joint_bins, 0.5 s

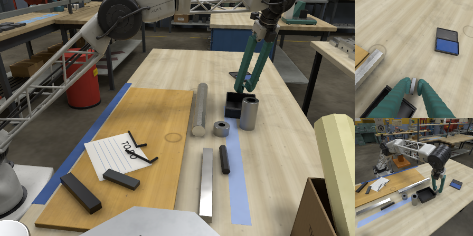R joints -17 45 44 22 91 82, 1015 450 928, -11 35 -93, 91 42 5, 23. Torso joints 166. Camera 848 -706 1379, -10 87 -48, 99 12 1

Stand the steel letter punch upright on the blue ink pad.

132 129 134 137 125 140 31 128
